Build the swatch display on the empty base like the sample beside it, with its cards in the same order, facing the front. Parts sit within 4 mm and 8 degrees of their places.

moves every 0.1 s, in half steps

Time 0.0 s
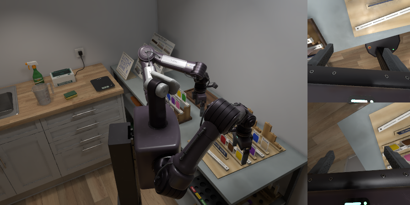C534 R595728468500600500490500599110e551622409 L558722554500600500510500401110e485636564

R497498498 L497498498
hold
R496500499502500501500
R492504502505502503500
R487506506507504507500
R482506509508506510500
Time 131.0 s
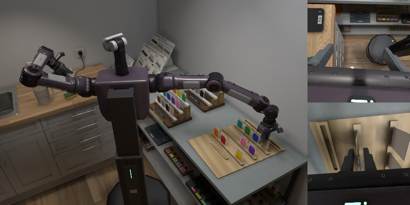C534 R655769532500600500409500459020e577674552 L353700631559577524538500408110e335646536

hold
hold
hold
R498496499
R498482499
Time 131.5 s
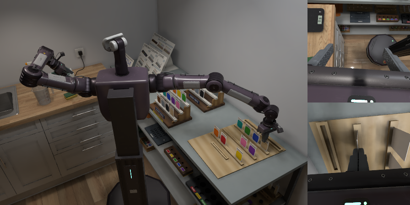C534 R655769532500600500409500459000e577674552 L353700631559577524538500408110e335646536

R498460499
R497432498
R497406498
R496396502
R493400507
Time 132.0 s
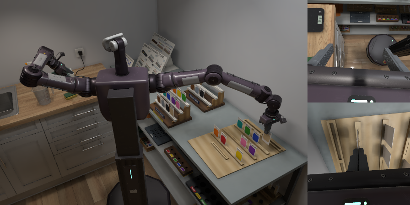C534 R655749532501600500409500459000e574661552 L353700631559577524538500408110e335646536

R478430533
R461466566
R451492585501498503500
R449504591
R449508591499498502500e478456522
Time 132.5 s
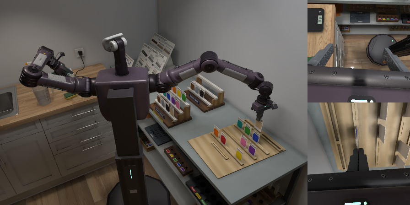C534 R645740550500600500409500458000e567644556 L353700631559577524538500408110e335646536

R450508589e480462523
R450510589
R450510589501498503500
R451508588
R451508588
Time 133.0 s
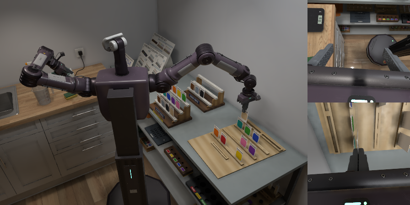C534 R632743575498600498410498457000e562636561 L353700631559577524538500408110e335646536

R450508589
R450510589501498503500
R451510588
R451510588499498502500
R450510589e503502531
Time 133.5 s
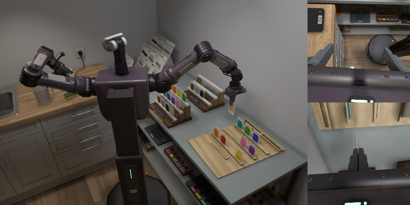C534 R618746601497600498410497456000e562635567 L353700631559577524538500408110e335646536

R450508589502498501500e505504532
R451508588501498503500
R451508588
R451510588
R451510588502498501500
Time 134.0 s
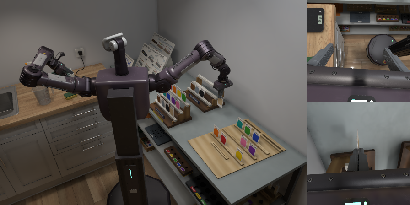C534 R604749626496600498411495455000e564638576 L353700631559577524538500408110e335646536

R453508589
R453508589499498502500e503518560
R451508588e496518567
R451510585e493518565
R463514562502500501500
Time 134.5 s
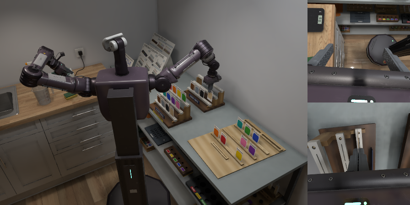C534 R591752651495600496412494453000e565643592 L353700632559577524538500408110e335646536

R481520533
R495516511
R499504502
hold
hold
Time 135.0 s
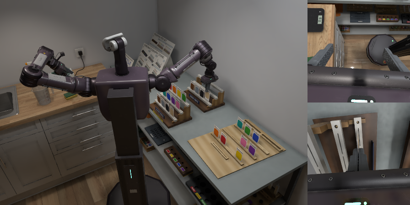C534 R589755656495600497412494453000e565645596 L353700631559577524538500408110e335646535

hold
R498502496500498500500
R497506493
R497506493
R498506496
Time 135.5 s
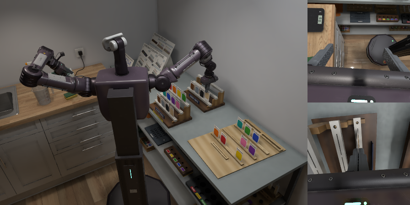C534 R588756655495600497412494453000e565646596 L353700631559577524538500408110e335646536

R498508499
R498508499
R499508497
R498508496
R498508496
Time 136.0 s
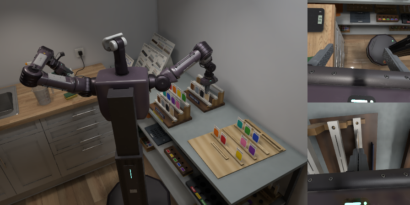C534 R588759655495600497412494453000e566647597 L353700632559577524538500408110e335646536

R498508496
R498508496
R498508496
hold
R498502496
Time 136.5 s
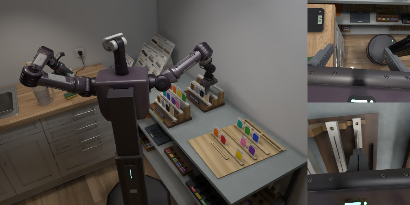C534 R588761655495600497412495453000e566648597 L353700631559577524538500408110e335646536

R498502496499500502500
hold
R499498497500500500500
hold
hold
hold
R499498497500500500520
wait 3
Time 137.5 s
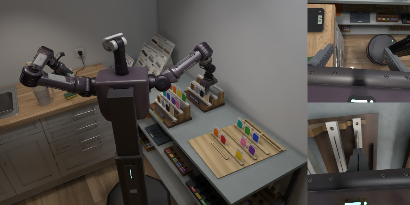C534 R588761655496600497412495453000e566648597 L353700631559577524538500408110e335646536

hold
hold
hold
R500486500
R501468498499500502500
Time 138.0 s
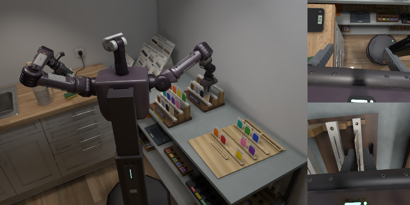C534 R588760655495600497412495453020e566648597 L353700631559577524538500408110e335646536

R511456481
R524456456
R540470433501502498500
R551488416
R554500408501502498500e503486449
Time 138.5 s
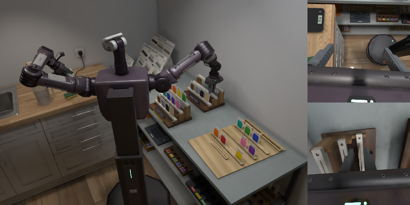C534 R596751642496600497412495454020e566642585 L353700631559577524538500408110e335646536

R554502408501502498500e498486456
R554502408499504497500e497488457
R553500410e497490462
R553500410501502498500e494492465
R554502408502502497500
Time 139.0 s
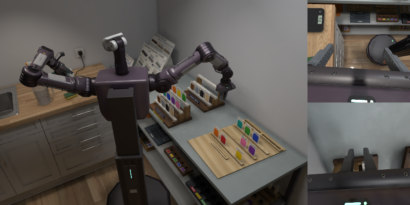C534 R611752617497600499410497456020e566639573 L353700632559577524538500408110e335646536

R554500408
R554500408501502498500
R554502408501504498500
R553502410501504496500
R545510422
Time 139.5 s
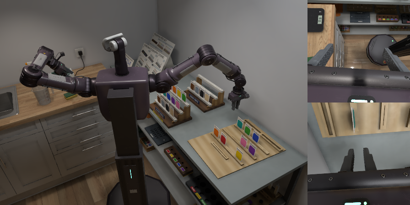C534 R627753592499600500409499458020e566640565 L353700631559577524538500408110e335646536

R532522442
R519530464
R509534482
R503526492
hold
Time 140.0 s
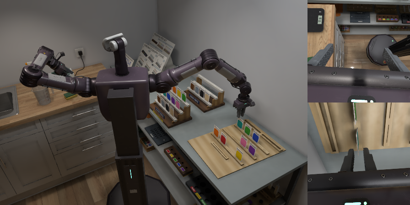C534 R632761583500600500409499458020e569646564 L353700631559577524538500408110e335646536

R498498499
hold
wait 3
R499498497
hold
R499498497
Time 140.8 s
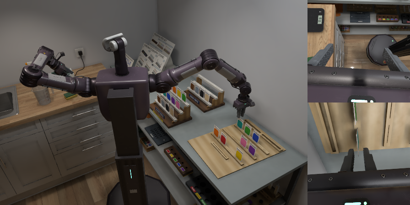C534 R632760583500600500409500458020e569646564 L353700631559577524538500408110e335646536

hold
hold
R499514497
R499530497
R499536497501502498500
R499532497
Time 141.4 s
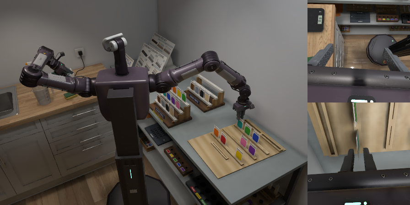C534 R632766583500600500409500459020e571649564 L353700631559577524538500408110e335646536

R499518497
R498504499
R498498499
R497498498502500501480
hold
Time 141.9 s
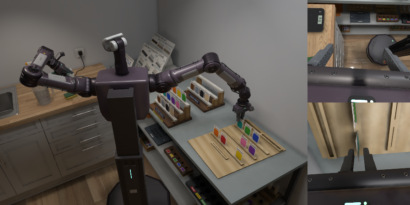C534 R632769583500600500409500459020e572651564 L353700631559577524538500408110e335646536

hold
hold
hold
hold
R498494499
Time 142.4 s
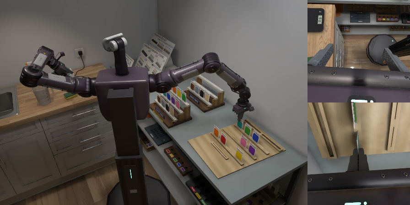C534 R632769583500600501409500459000e572651564 L353700631559577524538500408110e335646536

R498476499
R498458503
R486450529
R471450558499498502500
R463456577e485470526
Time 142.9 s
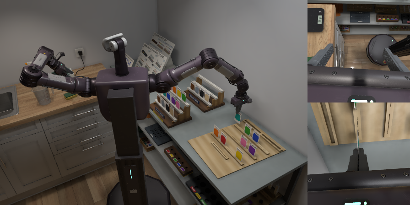C534 R629757592500600500409500458000e569644565 L353700631559577524538500408110e335646536

R461464587499498502500
R459468590499498502500
R459468590
R460466589499498502500
R459466588
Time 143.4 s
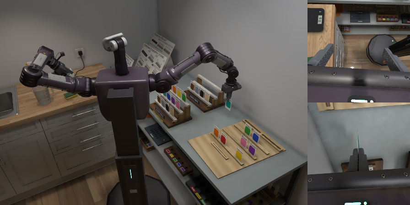C534 R617748618498600499410498457000e566640573 L353700631559577524538500408110e335646536

R459466590501498503500
R459466590501498503500
R459468590e487494552
R460468589499498502500
R460466589
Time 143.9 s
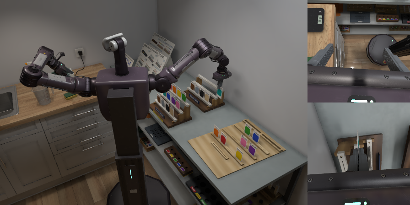C534 R606739644497600498411496455000e563639587 L353700632559577524538500408110e335646536

R461468584501498503500
R467474567
R477482545502498501500
R490490522
R497496505
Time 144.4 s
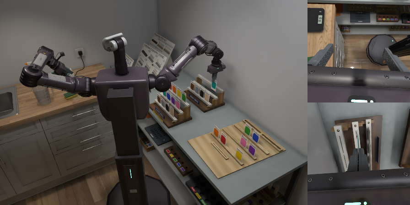C534 R600735658496600498411495454000e560639597 L353700632559577524538500408110e335646535

hold
hold
hold
hold
B504501502
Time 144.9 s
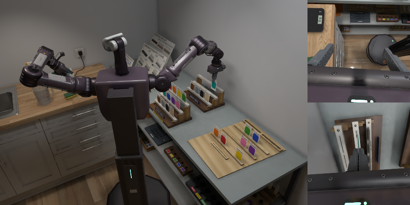C534 R600735658496600498411495454000e560639597 L353700631559577524538500408110e335646536

B513505508
B524509514
B528511517
B523509514
B511504506
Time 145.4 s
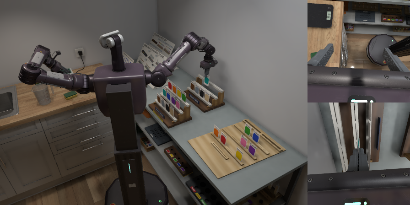C534 R588735679496600497414495450000e553639613 L343701640558577527543499410110e331646541

hold
hold
hold
hold
hold
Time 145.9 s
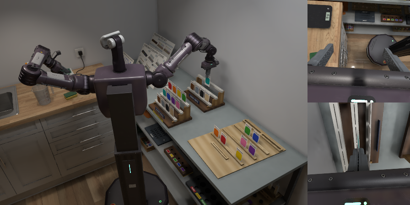C534 R591735675495600498414495450000e553639613 L345700637557577527543500410110e331646541

hold
hold
hold
hold
R494498513
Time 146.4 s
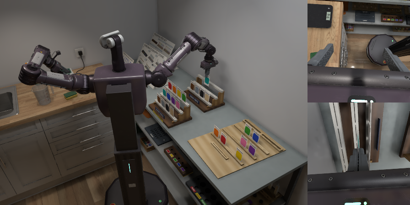C534 R590734676496600498413495450000e553638613 L344700637558577527543500410110e331646541

R483500537
R472502560500502500500
R465502578499504502500
R462504583499504502500 L498500499
R462508578
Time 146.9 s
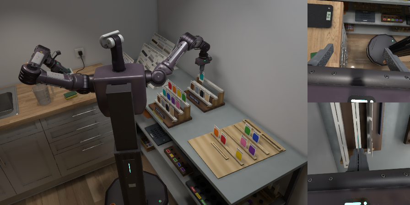C534 R581736695495600497412494452000e547643627 L344700638558577527543500410110e331646542

R471516558502502501500
R483526537502502501500
R493532517
R498530503
R500516500
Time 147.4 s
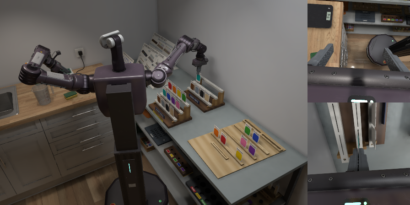C534 R578743703494600497412494453000e545650635 L344700638558577527543500410110e331646541

R499504497
hold
hold
hold
R497502498
R495506497
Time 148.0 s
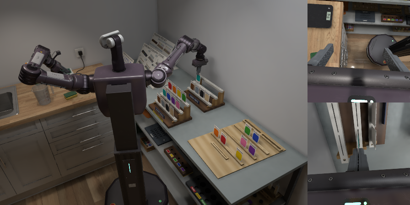C534 R578744703494600498412494453000e545651635 L344700638558577527543500410110e331646541

R497508498
R499506497
R499506497
R499508497
R499508497
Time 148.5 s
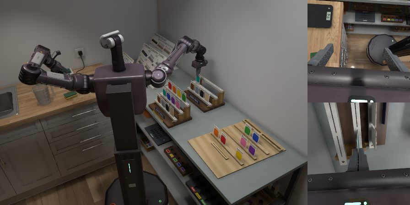C534 R577746703494600498412494453000e545652635 L344700638558577527543500410110e331646541

R499508497
R498510496
R498510496
R498508496
R498506496
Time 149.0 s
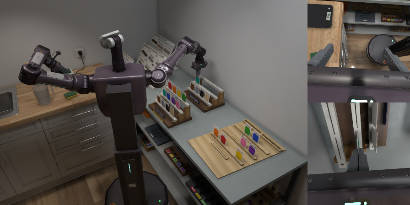C534 R577749703494600498412494453000e546653636 L344700638558577527543500410110e331646541

hold
R499500497
hold
hold
R499500497500500500520
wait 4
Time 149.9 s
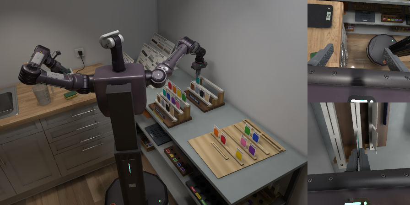C534 R577750703495600498412494453011e546653636 L344700638558577527543500410110e331646541

hold
hold
R499498497
R499486497
R501466498
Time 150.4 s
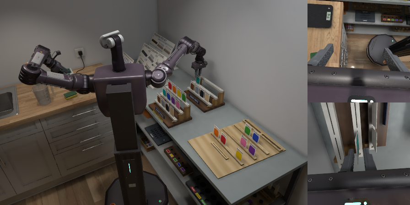C534 R577748703494600498412494453020e546653635 L344700638558577527543500410110e331646541

R508454484
R523456455
R533470428500502500500
R541490410
R545506403501502498500
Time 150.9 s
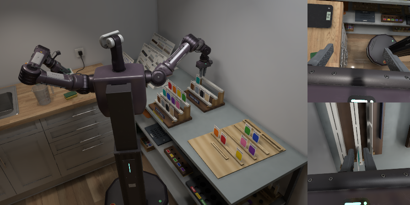C534 R585740686495600498411495454020e551645623 L344700638558577527543500410110e331646541

R546510401e531484432
R544508402
R541506402
R542508401498502499500
R542508401
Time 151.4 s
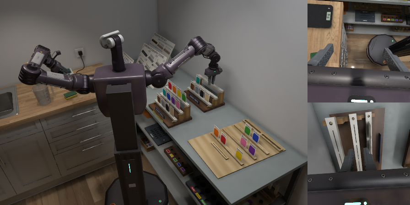C534 R597743660496600499411495455020e559642603 L344700638558577527543500410110e331646542

R542508401
R545506400501502498500e501488448
R545506400
R542506401
R544506402499500497500
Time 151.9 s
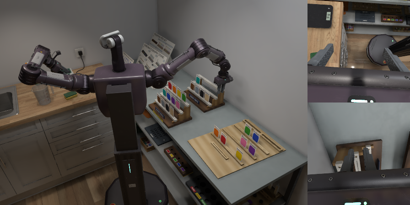C534 R610746632496600499410496456020e560639588 L344700638558577527543500410110e331646542

R544508402499502497500
R542508401
R544506402
R544506402
R542508401499502497500
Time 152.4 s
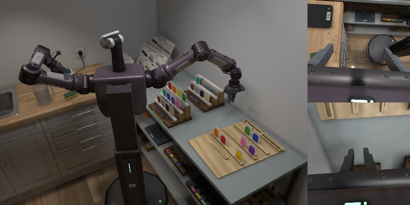C534 R622748605497600499410497457020e560640579 L344700638558577527543500410110e331646542

R542508401
R544506402501502498500
R544506402
R544508402
R544508402
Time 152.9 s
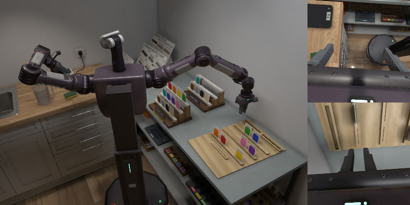C534 R635751578498600500409498458020e562645573 L344700638558577527543500410110e331646542

R542506401499502497500
R542508401
R542508401
R538514415501502498500
R529524435
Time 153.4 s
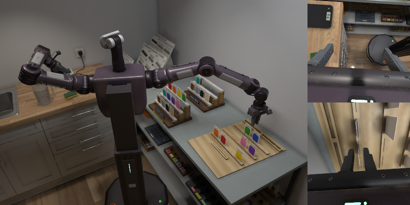C534 R646754553499600501409500459020e567658568 L345700638558577527543500410110e331646542

R518532459
R508534481
R501526496
R497510498
hold
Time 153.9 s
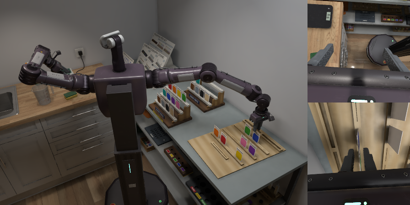C534 R648761549499600500409500459020e570667566 L345700638558577527543500410110e331646542

hold
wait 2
L498500499
R499500502
hold
R497498501
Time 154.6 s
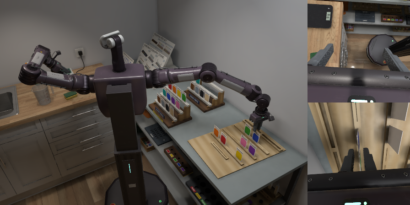C534 R648761549500600500409500459020e570667566 L345700638558577527543500410110e331646542

hold
hold
R498512499
R498528499
R497534501
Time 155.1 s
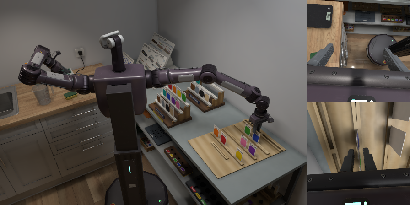C534 R648765549500600500409500459020e570669566 L344700638558577527543500410110e331646542

R497530501498500499500
R498516499
R498504499
hold
R497498501501500498480
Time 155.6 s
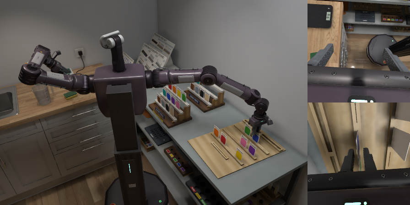C534 R648769549500600500409500459020e571671566 L345700638558577527543500410110e331646542

hold
hold
R498498499
hold
hold
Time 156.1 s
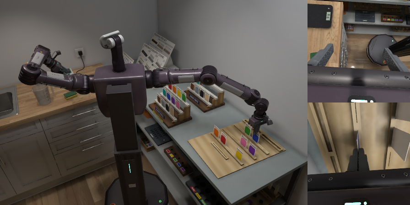C534 R648769549501600500409501459000e570671566 L345700638558577527543500410110e331646542

hold
hold
R498494499
R498474499
R494454498
R472444498500500500500
